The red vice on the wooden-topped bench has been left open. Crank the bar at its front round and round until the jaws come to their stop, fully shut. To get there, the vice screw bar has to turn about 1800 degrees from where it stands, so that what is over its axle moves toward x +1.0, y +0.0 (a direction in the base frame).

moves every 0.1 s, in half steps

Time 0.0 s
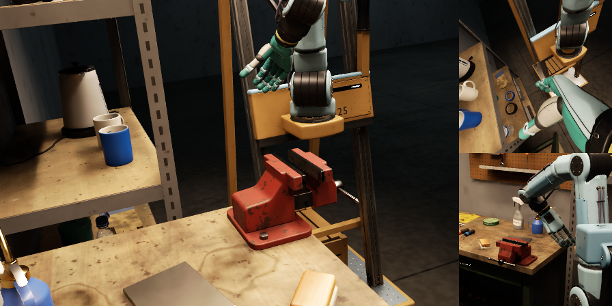C520 R511554536425566499533539586096t515488623i521606624m504606625r487607622l472604602e558476597

R500498502
Rt507504501i500503499m500501500
Rt537527501i501509496m500509499r500504499
Rt558557487i503525486m500522495r499513495l497504497
Rt552582467i505531479m500539482r497528485l494509493
Rt512589453i505530475m500536479r495531480l490516486
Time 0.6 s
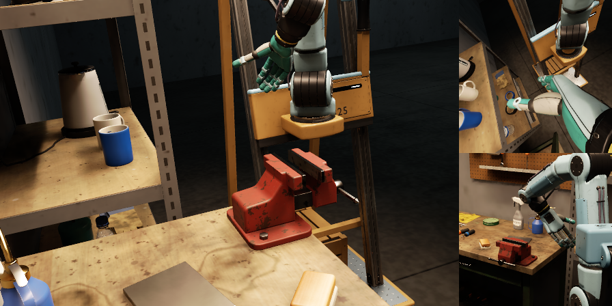C520 R511554536425566499533538586075t573538613i524627613m504629620r486620616l470606601e558476597

Rt487564463l491516485
Ri501504496m501507493r498509492l494508492
Rt487510496i501501498m501499501r500503497l497503497
Rt494498506i501492507m500468519r501489509l499499501
Rt490490513i502481515m500414513r503441520l502475513
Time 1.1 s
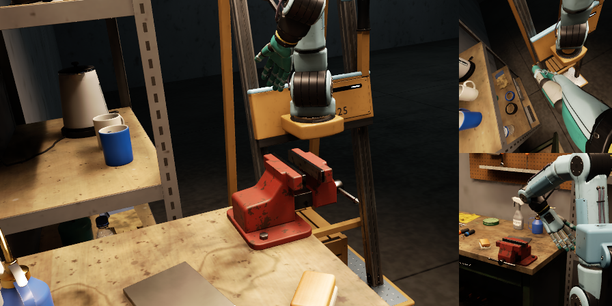C520 R511554536425566499533538586026t559600578i527638603m505644610r483640602l461618591e558476597

Rt483483516i502477516m501394471r506401493l512433505
Rt477482513i502484510m501424442r506411452l516422472
Rt482489505i501492503m501471451r504453439l511447452
Rt491494502i501498500
Rt497498498i500499500m500500493l503500482
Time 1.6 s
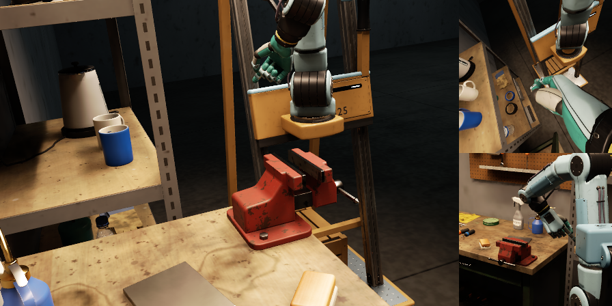C520 R511554536425566499533538586000t533581594i529610623m505539569r490537562l477537561e558476596

Rt499497500i500501499m500501495r500501497l501501494
R507506497498498502500
R516516486497496506500i500503498
R532534469494492511500
R549552451491488517500i501504498
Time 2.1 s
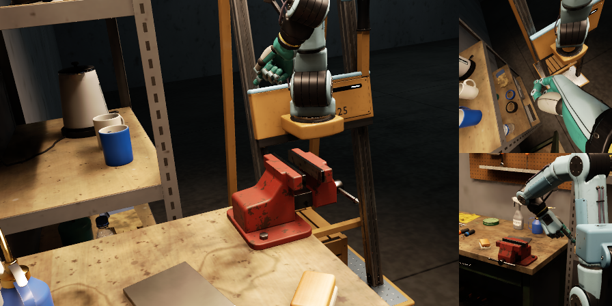C520 R513556534424564497530540586000t532578594i528606624m505540564r490538559l478538555e558476595

R563566435488484522500i501504498
R577574428488480524500
R584578423488480526500
R586578421486480526500
R588578419486478526500
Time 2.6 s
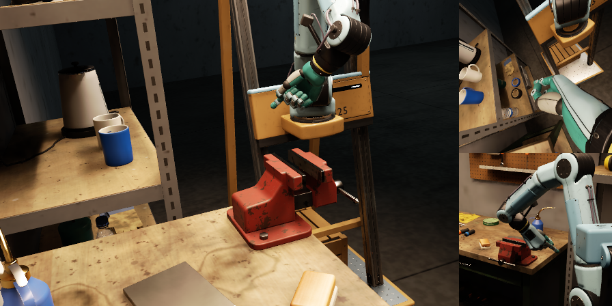C520 R526570519415551484513550586000t532578594i528606624m505540564r490538559l478538555e560480580

R590576420486478526500
R591576418485478528500
R591574418485478528500
R587572415485478528500
R585572413485478528500
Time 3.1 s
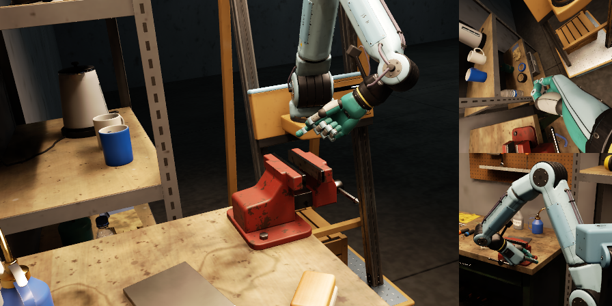C520 R543584502411532468491558581000t532578594i528606624m505540564r490538559l478538555e567489559

R582570408483478528500
R579570404483478528500
R571566402485478528500
R563562403485478528500
R551554411488480524500e556588428
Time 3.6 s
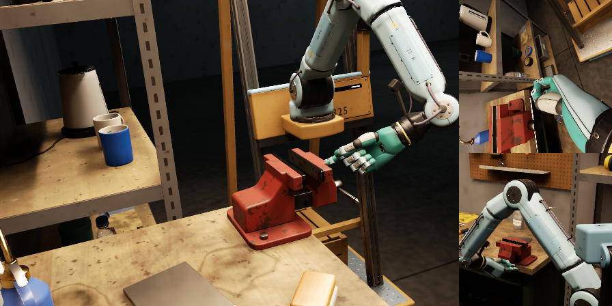C520 R557596483412512453470562573000t532578594i528606624m505540564r490538559l478538555e580506540

R539544421488482522500e544578442
R527534437491486517500
R516524454494490513500
R511514471497492508500
hold
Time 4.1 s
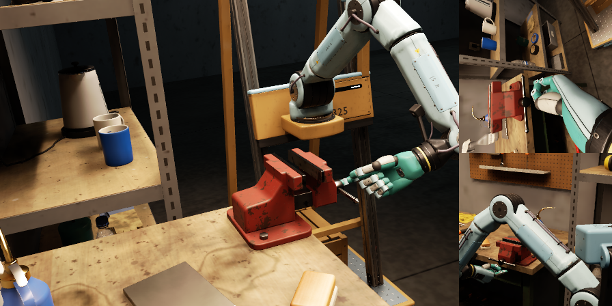C520 R563603470416499446457561566000t532578594i528606624m505540564r490538559l478538555e587518532

R503500494
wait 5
R497496504
R497494504
hold
R499496504
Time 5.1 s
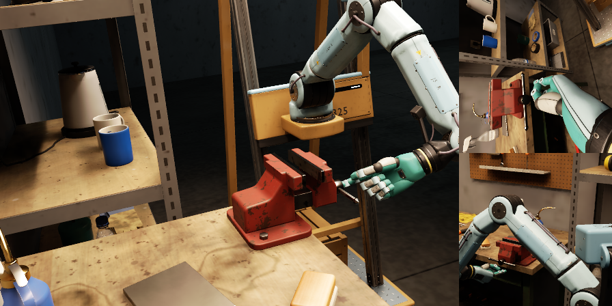C520 R563603469417499444455561565000t532578594i528606624m505540564r490538559l478538555e587518532

hold
hold
R496498501
R477500492
R456500483
R443498478
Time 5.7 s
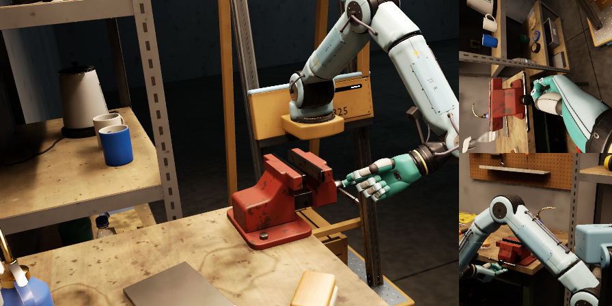C520 R559603468417499445455561565000t532578594i528606624m505540564r490538559l478538555e586518531

R442494482
R453484490
R465474500
R481458507
R491442507
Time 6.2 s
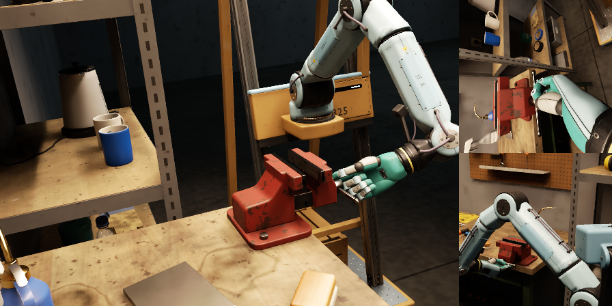C520 R552600466417499444455561565000t532578594i526607624m505540564r490538559l478538555e582516532

R499422496i501503498
R504406476i503502498
R515408446500500502500i504502498
R524422417i504500498e503516484
R534458394i504499498e511552457
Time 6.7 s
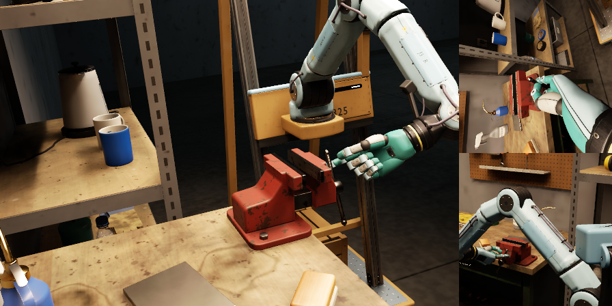C520 R554585458416499445456562565000t532578594i528617619m505540564r490538559l478538555e581512535

R537498385i504494499
R535546396i503494500
R530582418i499492502
R515610458i496490503
R502622500i494493503
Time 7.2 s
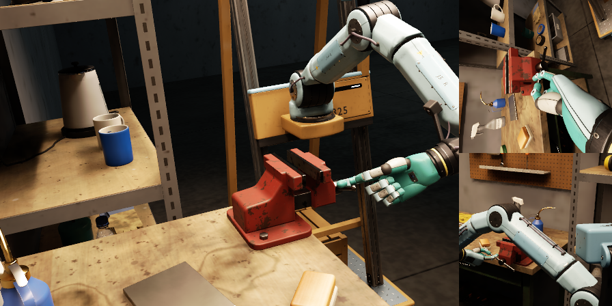C520 R559595443416498445455560566000t532578594i539608618m505540564r490538559l478538555e585528524

R484614546i492495503
R471590580i490505501e488492502
R458548605i489507501
R453504616i491509500
R454456606i495509499
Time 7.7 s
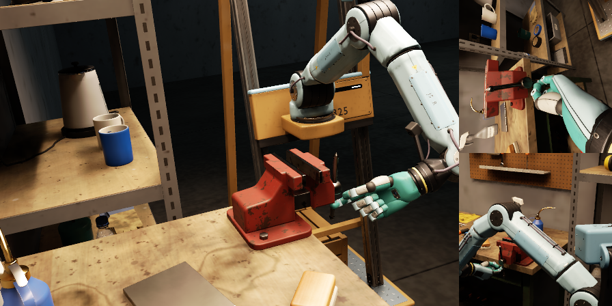C520 R554607457417498444455561565000t532578594i523595625m505540564r490538559l478538555e584527525

R461416587i499510498
R474388548i502515496
R490374509i506512497
R508384461i510509498
R525408423i511503500e501508492
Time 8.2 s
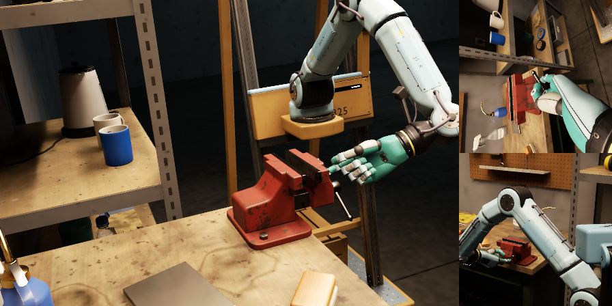C520 R551588461417498445456562564000t532578594i521620616m505540564r490538559l478538555e581511536

R535452396i511500501e510550461
R537496386i508495502
R533546398i505492505
R525584419i501488507
R513612458i498485508
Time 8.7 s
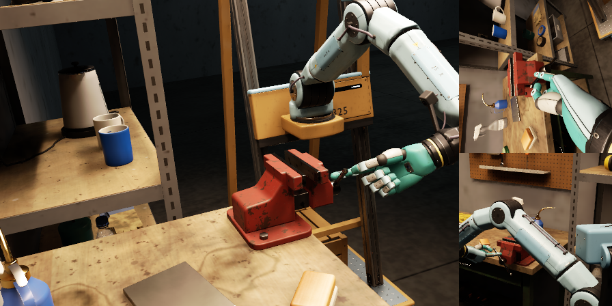C520 R557590444416499446456560567000t532578594i542621615m505540564r490538559l478538555e584524526

R499626496i491485508
R481616541i488488506
R469594578i486492504e488490502
R458550605i488499501e476450522
R451506616i490501500
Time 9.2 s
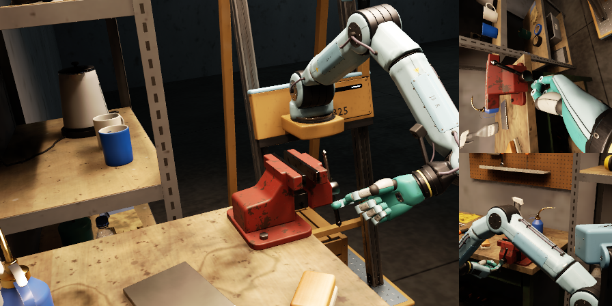C520 R554607453417498445455560566000t532578594i528591626m505540564r490538559l478538555e585530523

R452456606i494506499
R459416587i498512498
R472386548i502515497
R488374510i506517496
R506384463i511512497
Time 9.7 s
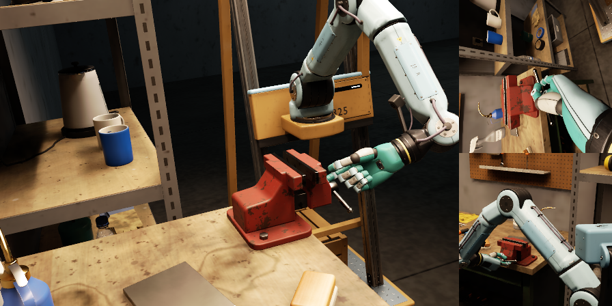C520 R549592463417498444456563564000t532578594i517612619m505540564r490538559l478538555e580513534

R525408425i512505499
R535454396i510502500e513552460
R539498387i507495502
R535546396i505491505
R529584420i502486507
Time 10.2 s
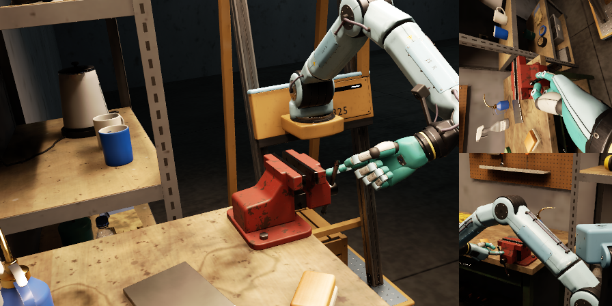C520 R555587445416499445456561566000t532578594i537623614m505540564r490538559l478538555e582520529

R515612458i499485508
R498626498i496487507
R481616541i493490505
R469594580i490494503e488490502
R458552605i490500501e476452522
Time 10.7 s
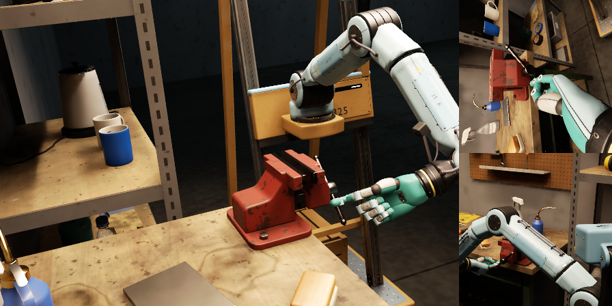C520 R554606448417498445455560566000t532578594i535594625m505540564r490538559l478538555e585531522

R452508618i492504499
R452458608i496514497
R459418589i497520495
R471388550i500524495
R486376514i506521495
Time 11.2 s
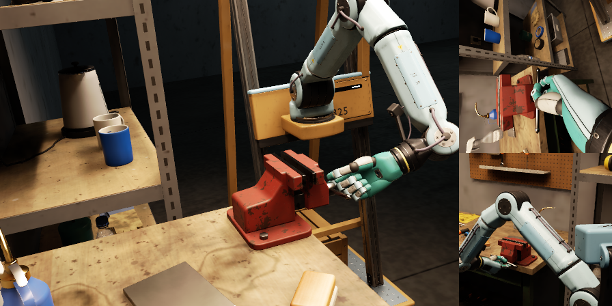C520 R548596463417498444456563564000t532578595i517611621m505540564r490538559l478538555e580516532

R504388476i510509497
R513416456i511502499
R515446460i510498501
Ri507498501
Ri505496502
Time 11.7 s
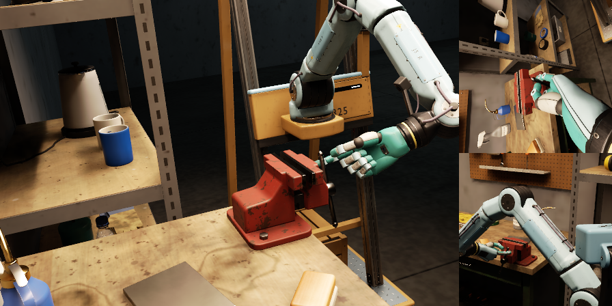C520 R549583457417498445456562565000t532578595i530619617m505540564r490538559l478538555e579511535

Ri503496502
R500498500i501495502
Ri500494503
Ri498493503
Ri498492504
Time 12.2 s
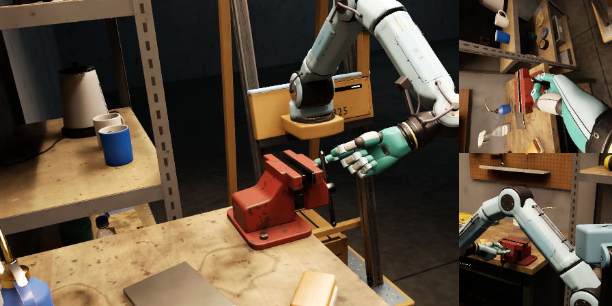C520 R550583457417498445455561565000t532578595i532615619m505540564r490538559l478538555e580511535

Ri497491504
Ri497491504
Ri497490503
R504496488
R511492469i498494502
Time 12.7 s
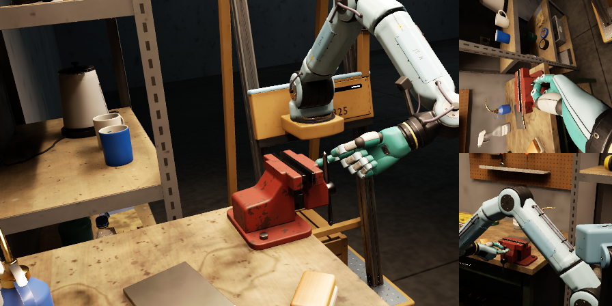C520 R550583456417498445455561565000t532578595i529607622m505540564r490538559l478538555e580511535

R521500445e506542466
R529512424
R528540417i498495502
R527572421
R519598446i496496501
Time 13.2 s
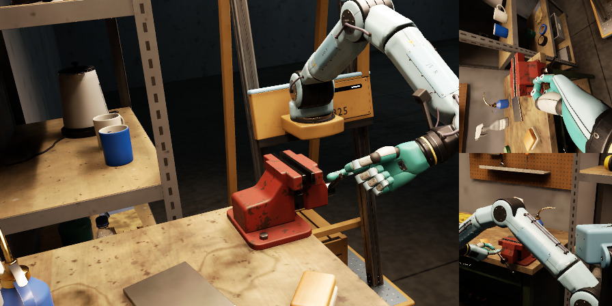C520 R554589443416498445455561566000t532578595i532606623m505540564r490538559l478538555e582523527

R506618479
R491616521
R476604559i495501500
R465570591i495502500e482474509
R456532610i495506499
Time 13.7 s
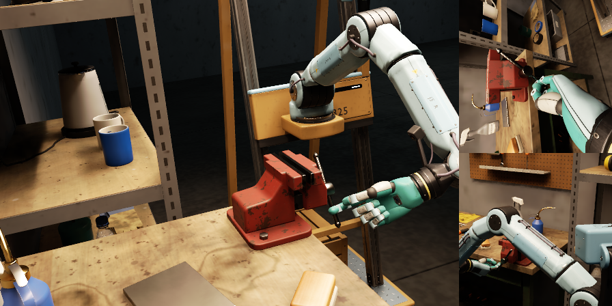C520 R552607449417498444455561565000t532578595i525594626m505540564r490538559l478538555e584531522

R453486614i497511497
R455442604i500514496
R465406575i503516496
R479382543i506517495
R494378499i509515495
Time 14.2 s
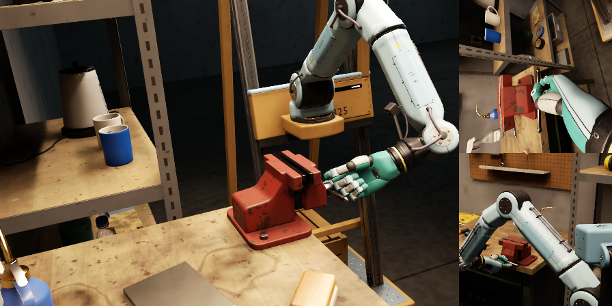C520 R547596463417498444455562564000t532578595i517612620m505540564r490538559l478538555e579515532

R509386459i511510496
R523416423i512504498e502512490
R535454398i510499501e510550461
R536500392i508495503
R535542398i506490506
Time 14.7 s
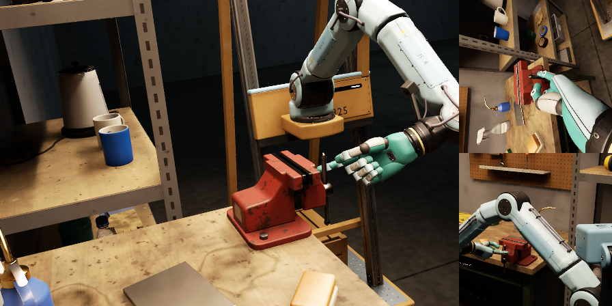C520 R551585448416499445456561566000t532578595i536629610m505540564r490538559l478538555e580516531

R527580421i501486508
R516610452i497485509
R499620494i491486509
R484620534i488490507
R468596572i486493505e488494500
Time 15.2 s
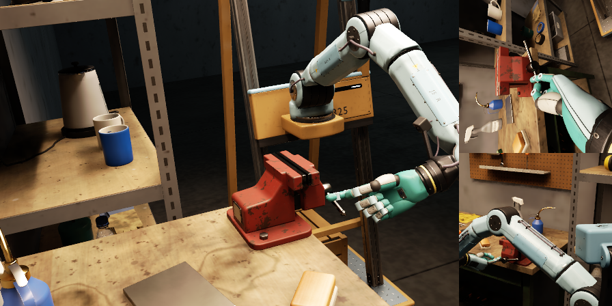C520 R553603443416498445455559567000t532578595i541602623m505540564r490538559l478538555e584532522

R459564599i487497502e479462517
R454522608i488501501
R455484604i493505499
R459458587i495511498
R467442567i499516497
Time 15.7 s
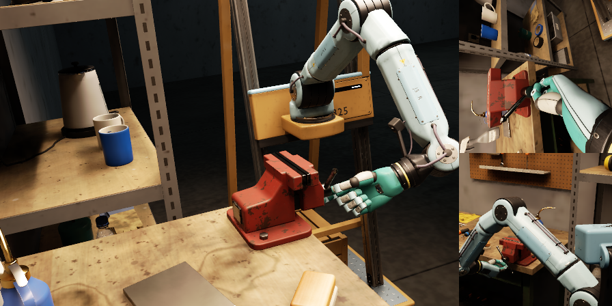C520 R547605460417498444455562565000t532578595i520590626m505540564r490538559l478538555e580522527

R474440548i500518496
R483444530i503515496
R491454517i505513496
R497466508i506510496
R499474504i507506497
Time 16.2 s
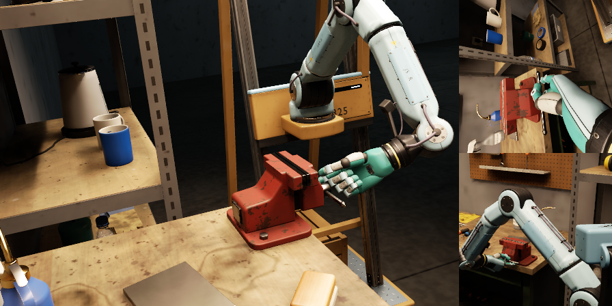C520 R544596464417498444456562565000t532578595i519618618m505540564r490538559l478538555e578513533

Ri509501499
Ri510499501
R497490504i512495503
Ri513493504
Ri514491505
Ri514489505
R497502504i514488506
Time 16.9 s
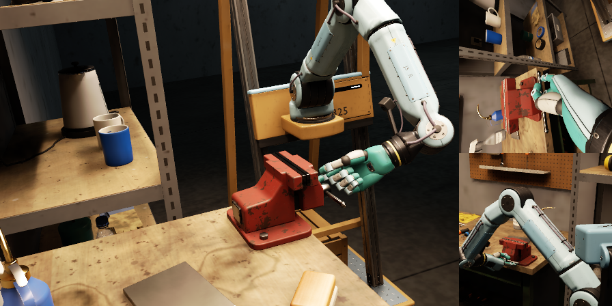C520 R544595464417498445456563564000t532578595i521623615m505540564r490538559l478538555e578512534

R499518504i515486506
R509528506i515485506
R525528508i513487505
R546520516i511485504e520520487
R571512524i507486504
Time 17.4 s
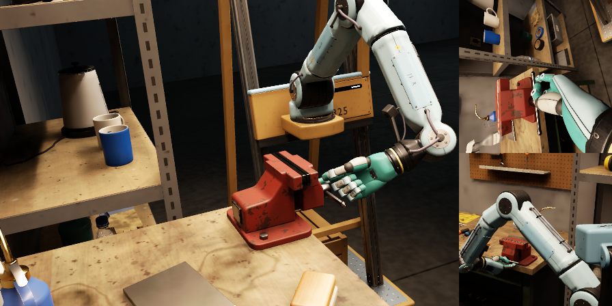C520 R547600465417498445456562564000t532578595i534611621m505540564r490538559l478538555e580515532

R589498541i505487503
R594488558i499498501
R590478570i494507499
R584474571i493510498
R571476562
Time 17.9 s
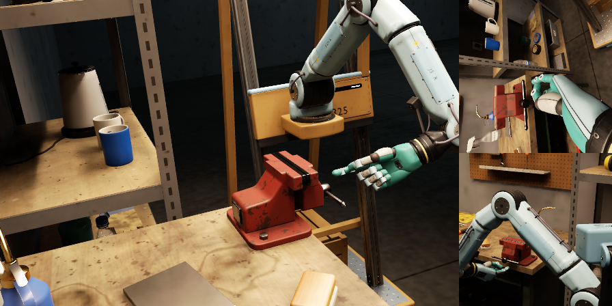C520 R564598475417498444455561565000t532578595i534606622m505540564r490538559l478538555e588513536

R556480552i495504499
R537484536
R521490522
hold
hold
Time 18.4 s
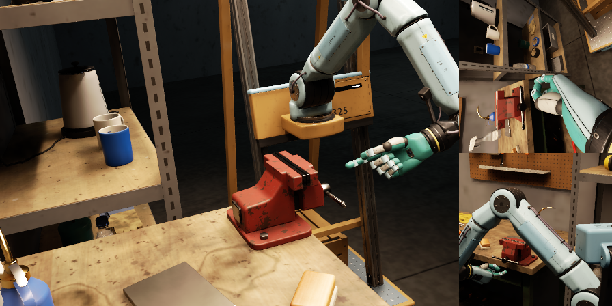C520 R572596481417498444455561565000t532578595i529610621m505540564r490538559l478538555e591511539

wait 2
R500498502
Rt500492509i499499500m500499505r500499501
Rt496467527i496498502m500502528r500496514l501497505
Rt490438531i494497502m499529554r499510546l501499529
Rt487424520i494496502m499553553r497547561l498524551
